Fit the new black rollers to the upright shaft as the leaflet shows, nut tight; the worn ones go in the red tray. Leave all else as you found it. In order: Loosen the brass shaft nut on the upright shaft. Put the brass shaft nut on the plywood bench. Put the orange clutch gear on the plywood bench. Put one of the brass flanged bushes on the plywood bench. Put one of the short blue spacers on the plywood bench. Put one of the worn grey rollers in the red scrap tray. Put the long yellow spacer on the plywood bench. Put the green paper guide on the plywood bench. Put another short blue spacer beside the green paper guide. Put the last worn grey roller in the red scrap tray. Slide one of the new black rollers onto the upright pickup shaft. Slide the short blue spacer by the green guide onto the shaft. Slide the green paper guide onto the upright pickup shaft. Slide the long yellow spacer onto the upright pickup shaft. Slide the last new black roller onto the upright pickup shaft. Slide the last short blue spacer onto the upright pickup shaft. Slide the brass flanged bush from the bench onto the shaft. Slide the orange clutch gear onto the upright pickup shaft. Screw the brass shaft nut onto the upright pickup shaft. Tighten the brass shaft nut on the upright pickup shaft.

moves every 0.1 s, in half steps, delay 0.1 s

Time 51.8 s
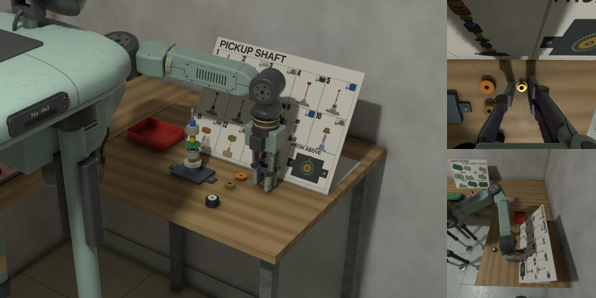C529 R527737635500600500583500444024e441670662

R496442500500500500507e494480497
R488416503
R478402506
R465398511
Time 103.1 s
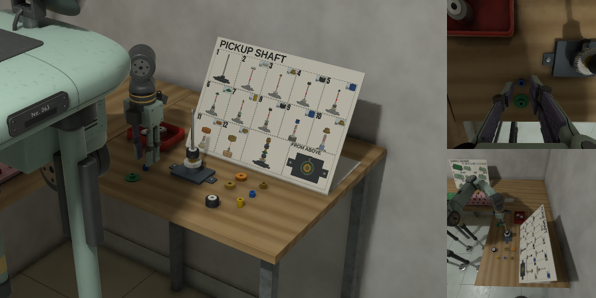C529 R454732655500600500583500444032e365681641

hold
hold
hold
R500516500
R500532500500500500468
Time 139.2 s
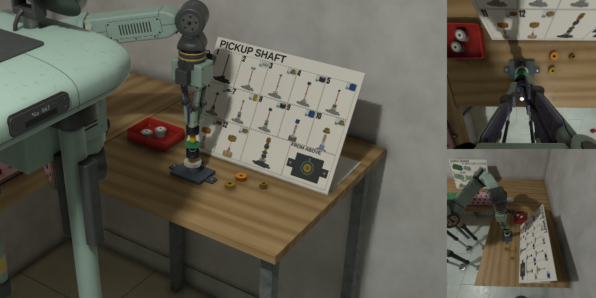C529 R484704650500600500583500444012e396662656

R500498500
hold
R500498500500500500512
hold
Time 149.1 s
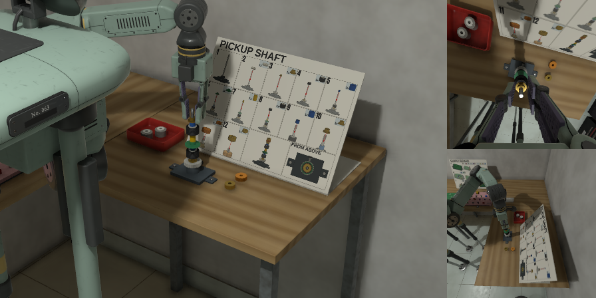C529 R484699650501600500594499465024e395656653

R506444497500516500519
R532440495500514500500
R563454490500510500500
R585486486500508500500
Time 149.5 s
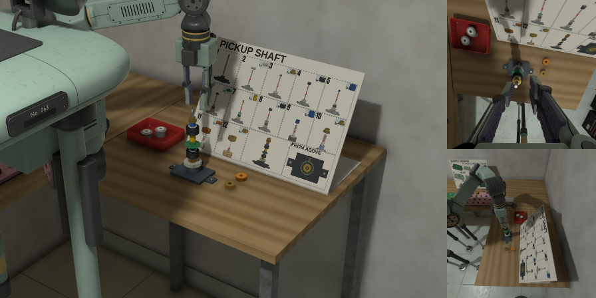C529 R491688649501600500590499456039e403650653

R593520483500508500500
R583556486500508500500
R567584490502508500500e559534525
R546600494502508498500
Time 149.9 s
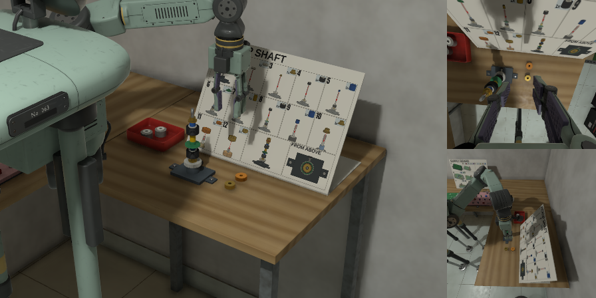C529 R509698646500600500587500451043e420652657

R532604495500508498500
R522610496500508498500
R516608499500508498500
R508594497500506498500
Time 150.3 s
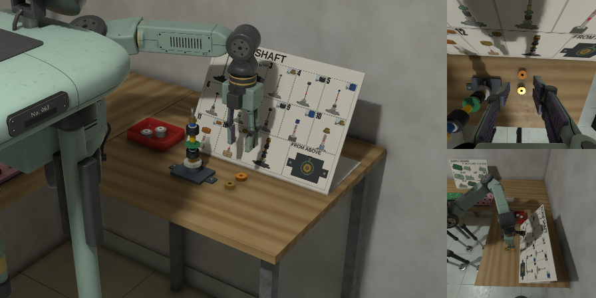C529 R514721645500600500584500446043e425663662

R502570498500504500500
R498544500
R500520502
R500504500502500498500
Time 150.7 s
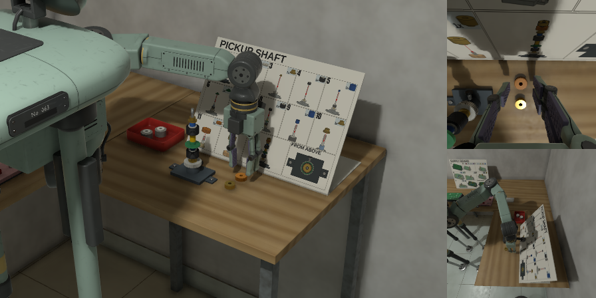C529 R515732645500600500583500444043e426667663

hold
R498500500
hold
hold
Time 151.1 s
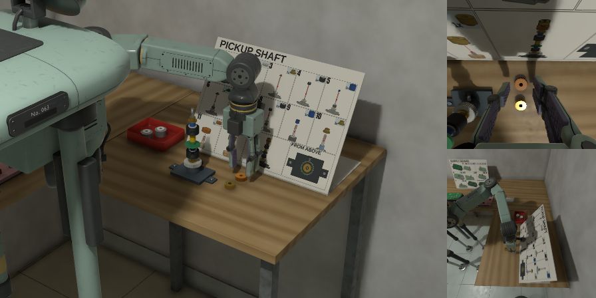C529 R514732645501600501583499444043e425667663

hold
R498522498
R498540496498500502460
R498532498498500502460
R500512500500500500460
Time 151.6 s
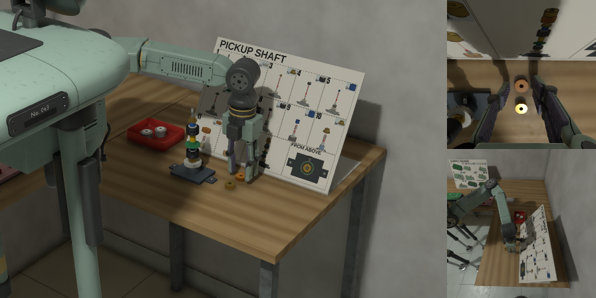C529 R514738645500600500583500444037e426670664

R500500500500500498463
R500498500500500500500
hold
hold
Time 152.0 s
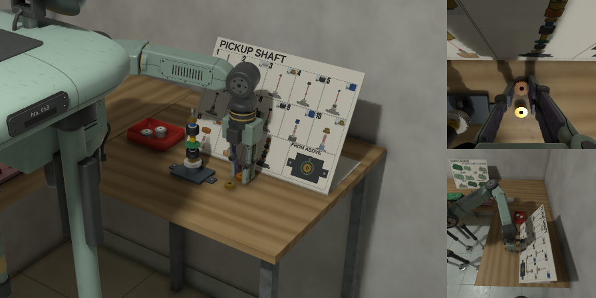C529 R514738645500600500583500444025e426670664

hold
R500496500
R500472500
R498444500
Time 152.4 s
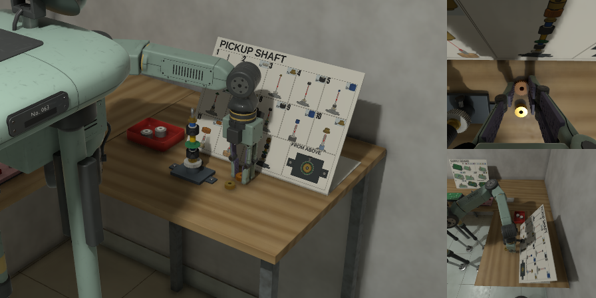C529 R514735645500600500583500444025e425669663

R496416500
R492400501e489462489
R486394501
R480392504
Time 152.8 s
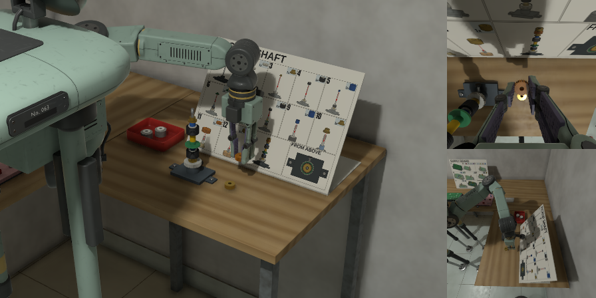C529 R513718645501600500583499444025e423660661

R474392504
R466398505
R451408509
R435424512
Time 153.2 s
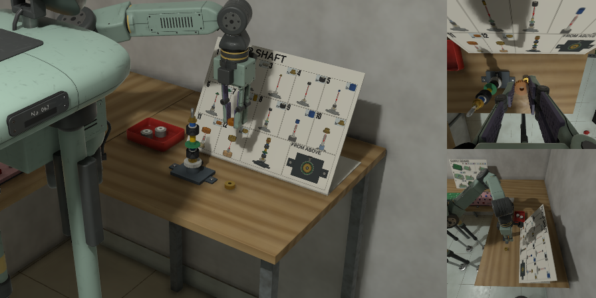C529 R506695646501600500583499444025e416651656

R413452514
R405486515
R427516513e431530494
R455530508
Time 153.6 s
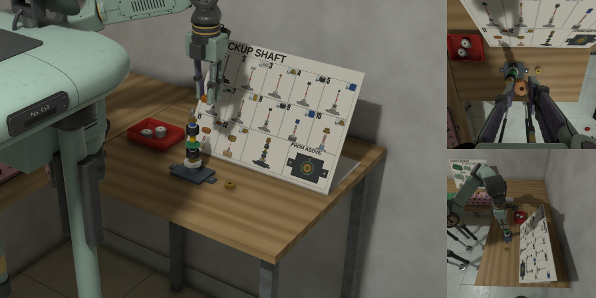C529 R488687649501600500583499444025e400653653

R478524504
hold
R500502500
hold
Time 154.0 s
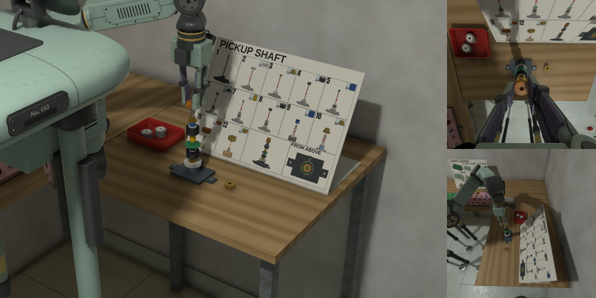C529 R484691650500600500583500444025e397655653

hold
hold
R500504502
R500508502
R500514502
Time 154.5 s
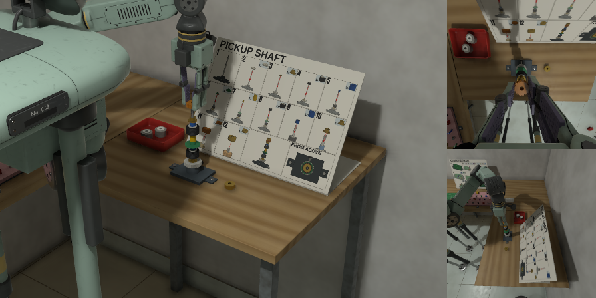C529 R484691650500600500583500444025e397655654

R500518500
hold
R500508500
hold
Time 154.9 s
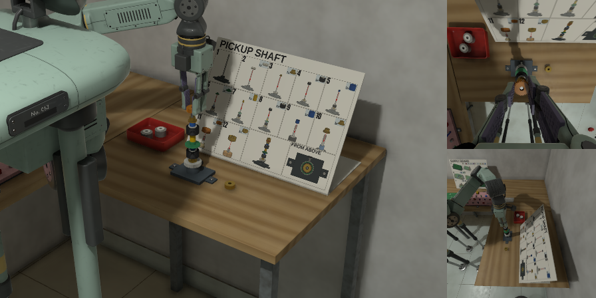C529 R484694650500600500583500444025e397656654

hold
R500514500
R500528500
R500522502
hold
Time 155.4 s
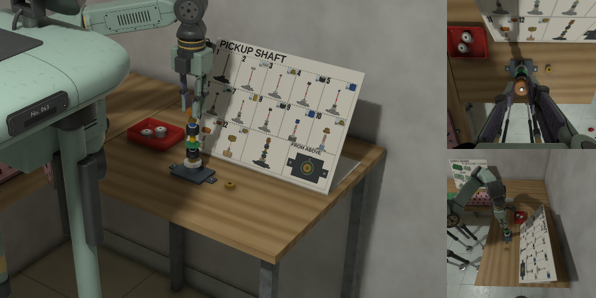C529 R484696650500600500583500444025e396657654

hold
R500506502
R500494502
R500492502
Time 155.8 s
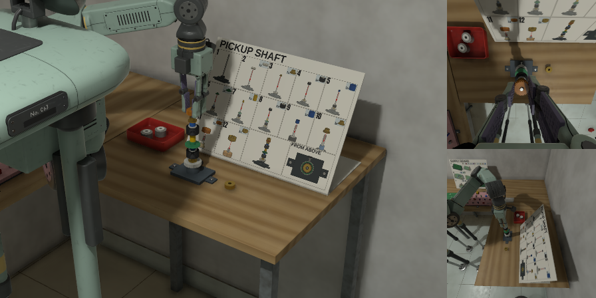C529 R484696650500600500583500444025e396657654

R500494500
hold
hold
R500502500500490500500
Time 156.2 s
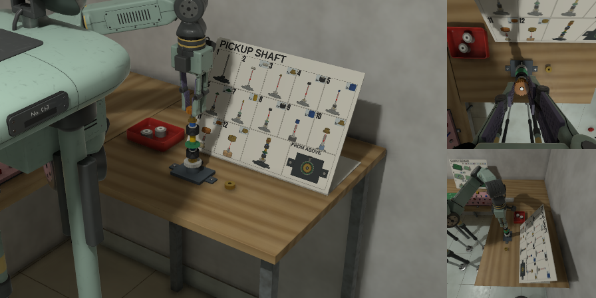C529 R484695650500600500583500444025e396656654

R500504500500478500500
R500506500500470500500
R500508500500468500500
R500508500500468498500
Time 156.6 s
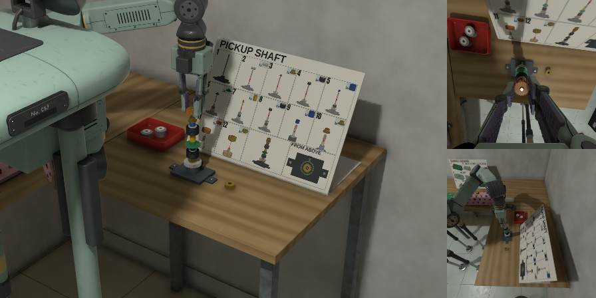C529 R484696650500600500592500462025e396654652

R500512500500468498500
R500514500500472500500
R500518500500476502500
hold
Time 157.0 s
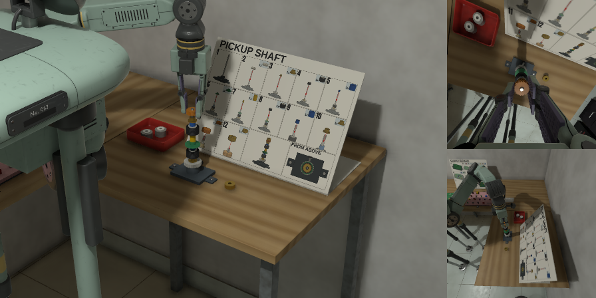C529 R484696650501600500598499480025e395651650

hold
hold
hold
hold
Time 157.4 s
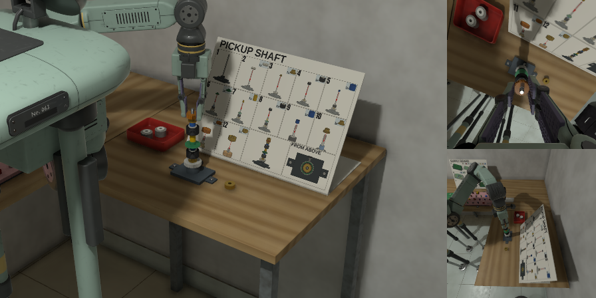C529 R484698650500600500599500483025e394651651

R502500500500498500512
hold
hold
hold
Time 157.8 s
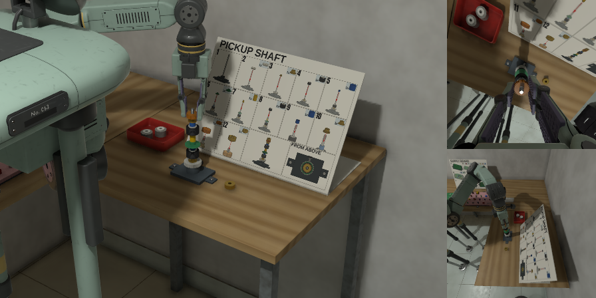C529 R484698650500600500599500484036e395651651

R498496500
R498478500500494500500
R504458496500488500506e508486495
R528452479500486500500e537496513
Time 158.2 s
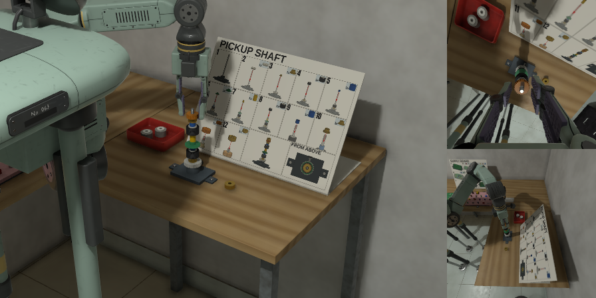C529 R484695650500600500599500487037e395649650

R555458463500486500500e564488518
R576484449500486500500e582492522
R581512444500486500500e591504526
R570552453498488500500e572514523
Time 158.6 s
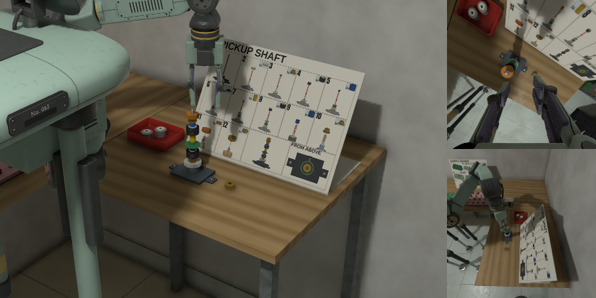C529 R498689640500600501600500499043e412649654

R553582465498488500500e555536527
R532600477500486498500e535562531
R517610488500486498500e517562527
R506610497500488498500e502550518
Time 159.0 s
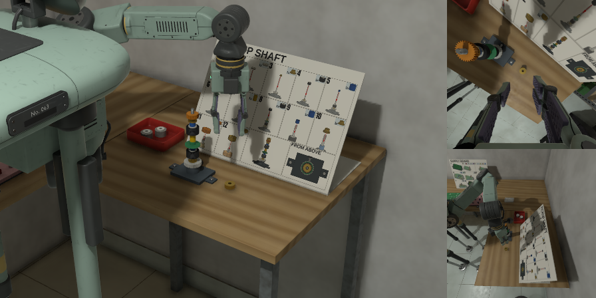C529 R507710634500600500600500509043e421658660

R500606500500488498500e497544514
R498592500500490498500e499536510
R500572500500492500500e501532510
R500542500e501520506
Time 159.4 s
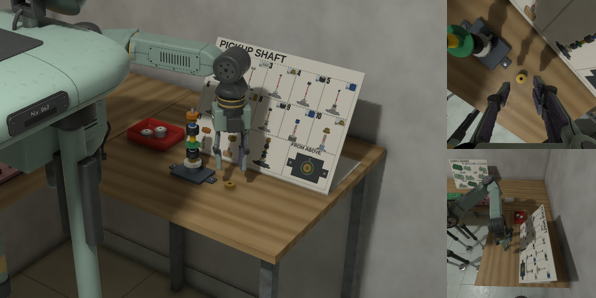C529 R507729634500600500599500517043e421667663

R500520500
R500504500
hold
R500500500
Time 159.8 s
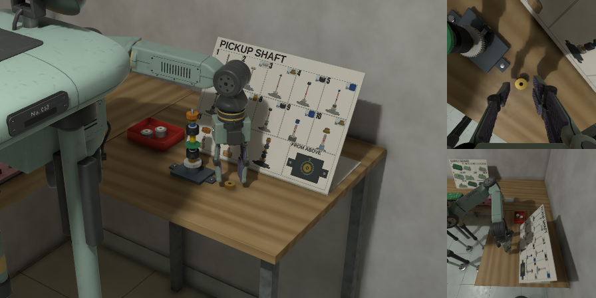C529 R507732634500600500598500517043e421668663

hold
R500504500
R500520500
R500536498
R498528498
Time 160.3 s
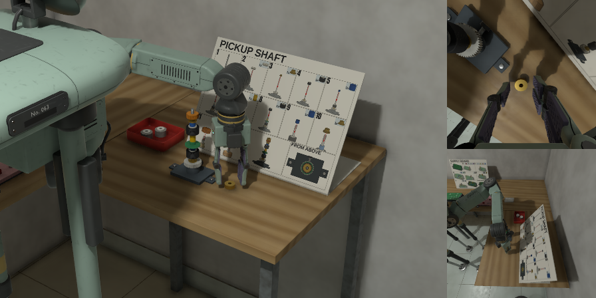C529 R507737634500600500598500517043e421670663

hold
R500500500
R502500500500500498460
R500500500500500500460
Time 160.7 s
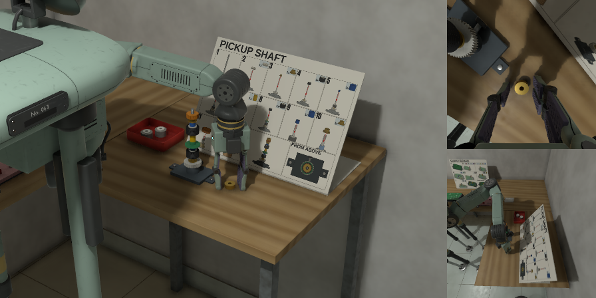C529 R507737634501600500598499517043e421670664

R498500500500500500460
R500500500500500500463
hold
hold
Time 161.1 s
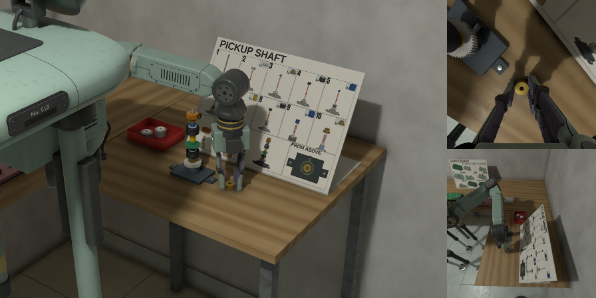C529 R507737634500600500598500517024e421670664

hold
hold
R500494500
R500470500
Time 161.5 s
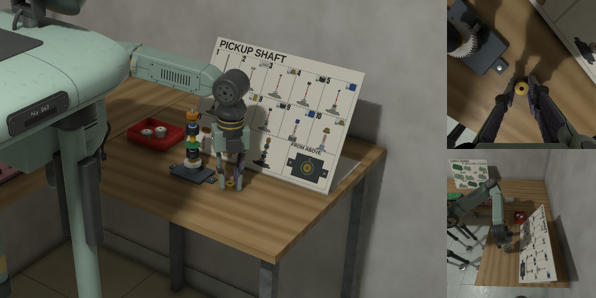C529 R507736634500600500598500517024e421670663

R500442500500496500500
R500414500500484500500
R500396500500470500500
R498390500500462500500
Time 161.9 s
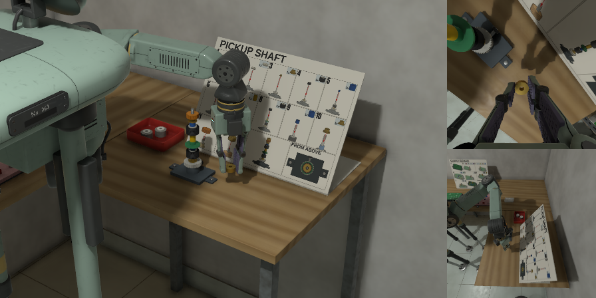C529 R507717634501600500595499532024e420661661

R498388502500460502500e496444478
R490388505498462502500e494452478
R481392512498462500500e489474487
R460408528500460500500e469486489
